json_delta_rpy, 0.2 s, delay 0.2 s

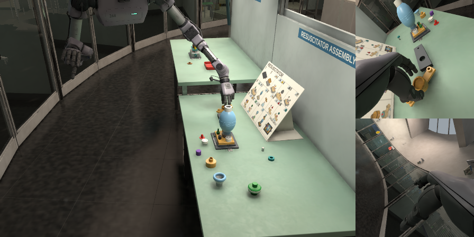R 450 -343 472, 69 -31 -65, 71 12 69, 96, tips 15 -12 123, 26 105 124, 5 106 125, -16 106 122, -40 102 103. L 278 559 58, 0 0 -100, -98 19 0, 50, tips 15 -14 124, 23 -79 126, 5 -79 125, -11 -40 66, -27 -38 59. Base. Camera 1895 -446 916, -82 34 -45, 39 92 -2

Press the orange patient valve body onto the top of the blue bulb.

{"left": {"position": {"x": 0.2, "y": -0.3, "z": -4.1}, "rotation": {"roll": -0.1, "pitch": -0.1, "yaw": 0.0}, "grip": 0.39, "thumb": {"thumb_x": 0.0, "thumb_y": -1.8, "thumb_z": 0.0}, "index": {"index_x": -0.8, "index_y": 2.7, "index_z": 0.0}, "middle": {"middle_x": 0.0, "middle_y": 3.0, "middle_z": 0.0}}}
